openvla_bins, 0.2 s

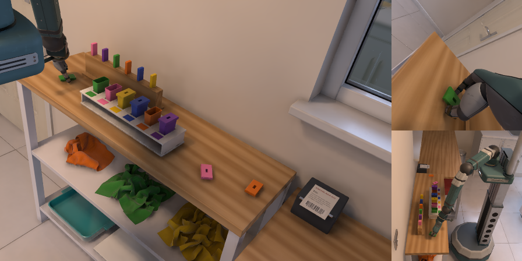R -496 -208 1413, 15 70 70, -46 -57 68, 18, tips 16 24 124, 15 69 125, 7 44 70. Camera 737, 15 -80 -58

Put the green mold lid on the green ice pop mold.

127 128 128 147 120 96 8 128 128 128 128 128 128 128 128 128
